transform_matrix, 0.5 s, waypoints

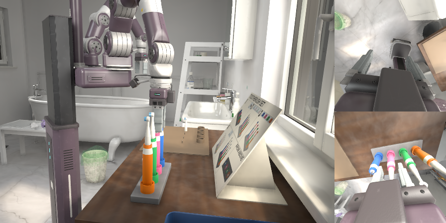R 36 -564 178, 0 1 -100, -67 -74 -1, 43. L 423 281 319, 0 0 -100, 0 -100 0, 94. Base. Camera -372 -1203 370, 56 81 -19, 83 -56 3
right matrix: 0.745 -0.668 -0.001 0.036 -0.668 -0.744 0.012 -0.564 -0.009 -0.008 -1.000 0.178; gripper: 0.043
left matrix: 1.000 0.000 -0.001 0.423 0.000 -1.000 0.000 0.281 -0.001 0.000 -1.000 0.319; gripper: 0.094
base: 0.000 0.000 0.000

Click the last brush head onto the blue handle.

right matrix: 0.745 -0.667 -0.002 0.124 -0.666 -0.745 0.013 -0.543 -0.010 -0.009 -1.000 0.190
left matrix: 1.000 0.000 -0.001 0.424 0.000 -1.000 0.000 0.281 -0.001 0.000 -1.000 0.318
